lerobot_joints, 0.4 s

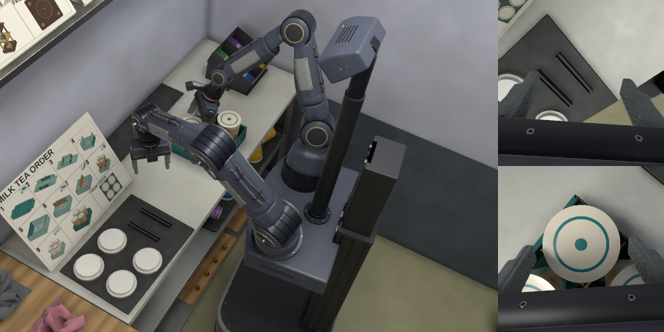R joints -10 25 -12 113 3 23 -43, 488 -170 143, 34 26 -91, 60 -80 0, 101. L joints -16 36 1 86 -22 66 -26, 506 116 197, 0 0 -100, -79 -61 0, 87. Torso joints 523. Base. Camera -65 1069 1564, 16 -61 -77, -93 -36 9
{"right_j1.pos": -9.7, "right_j2.pos": 25.1, "right_j3.pos": -11.8, "right_j4.pos": 113.0, "right_j5.pos": 2.6, "right_j6.pos": 22.7, "right_j7.pos": -43.0, "right_grip.pos": 92, "left_j1.pos": -16.0, "left_j2.pos": 35.9, "left_j3.pos": 0.6, "left_j4.pos": 86.1, "left_j5.pos": -21.6, "left_j6.pos": 65.6, "left_j7.pos": -25.8, "left_grip.pos": 80, "t1.pos": 523.1, "forward.pos": 0.0, "left.pos": 0.0, "turn_left.pos": 0.0}

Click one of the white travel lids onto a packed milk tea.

{"right_j1.pos": -13.3, "right_j2.pos": 18.4, "right_j3.pos": -13.7, "right_j4.pos": 111.7, "right_j5.pos": -0.1, "right_j6.pos": 30.7, "right_j7.pos": -39.6, "right_grip.pos": 92, "left_j1.pos": -16.0, "left_j2.pos": 36.0, "left_j3.pos": 0.6, "left_j4.pos": 86.0, "left_j5.pos": -21.6, "left_j6.pos": 65.7, "left_j7.pos": -25.8, "left_grip.pos": 80, "t1.pos": 523.0, "forward.pos": -0.1, "left.pos": 0.0, "turn_left.pos": 0.0}
